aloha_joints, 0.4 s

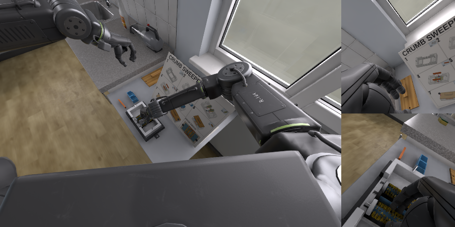R joints 75 9 -117 95 38 -43 88, 408 109 45, -22 13 -97, 84 52 -12, 17, tips 12 24 104, 20 52 105, 6 54 105, -9 36 47, -19 35 42. L joints 116 49 -111 111 91 -48 24, 523 123 342, 0 0 -100, -76 65 0, 24, tips 13 -21 104, 20 -57 105, 5 -58 105, -8 -34 55, -18 -32 50. Torso joints 850. Base. Head -5 62. Camera 119 -4 651, 47 -4 -88, -9 -100 0
[2.022, 0.857, -1.942, 1.936, 1.581, -0.839, 0.417, 0.30, 0.013, -0.021, 0.104, 0.020, -0.057, 0.105, 0.005, -0.058, 0.105, -0.008, -0.034, 0.055, -0.018, -0.032, 0.050, 1.304, 0.156, -2.045, 1.664, 0.660, -0.755, 1.538, 0.21, 0.012, 0.024, 0.104, 0.020, 0.052, 0.105, 0.006, 0.054, 0.105, -0.009, 0.036, 0.047, -0.019, 0.035, 0.042, 0.850, 0.000, 0.000, 0.000, -0.087, 1.080]

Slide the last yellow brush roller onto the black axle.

[2.020, 0.856, -1.942, 1.934, 1.582, -0.838, 0.415, 0.30, 0.013, -0.021, 0.104, 0.020, -0.057, 0.105, 0.005, -0.058, 0.105, -0.008, -0.034, 0.055, -0.018, -0.032, 0.050, 1.274, 0.148, -2.050, 1.629, 0.640, -0.739, 1.534, 0.01, 0.014, 0.036, 0.100, 0.019, 0.046, 0.103, 0.006, 0.049, 0.103, -0.009, 0.036, 0.047, -0.018, 0.035, 0.042, 0.850, 0.000, 0.000, 0.000, -0.087, 1.079]
